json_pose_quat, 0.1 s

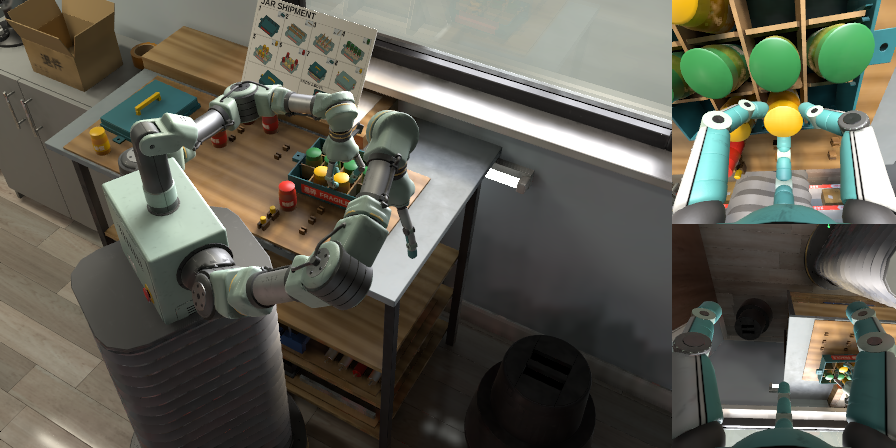R 377 -320 1274, 0 0 -100, 0 100 0, 142, tips 0 -82 147, 71 41 147, -71 41 147. L 547 136 971, 0 0 -100, 80 -60 0, 38, tips 0 27 146, 24 -14 146, -23 -13 146. Base. Camera -235 -1147 2340, 36 60 -72, 85 -53 -2
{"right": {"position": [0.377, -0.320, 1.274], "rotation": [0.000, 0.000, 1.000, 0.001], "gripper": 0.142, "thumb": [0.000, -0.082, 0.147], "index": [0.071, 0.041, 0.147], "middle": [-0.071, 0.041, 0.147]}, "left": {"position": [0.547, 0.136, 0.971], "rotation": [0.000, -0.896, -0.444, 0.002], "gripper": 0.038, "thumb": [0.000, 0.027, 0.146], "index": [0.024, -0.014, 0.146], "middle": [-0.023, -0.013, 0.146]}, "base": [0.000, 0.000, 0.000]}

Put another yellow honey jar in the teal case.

{"right": {"rotation": [0.001, 0.000, 1.000, 0.001]}, "left": {"position": [0.547, 0.136, 0.972], "gripper": 0.039, "thumb": [0.000, 0.028, 0.146], "index": [0.025, -0.015, 0.146], "middle": [-0.024, -0.014, 0.146]}}
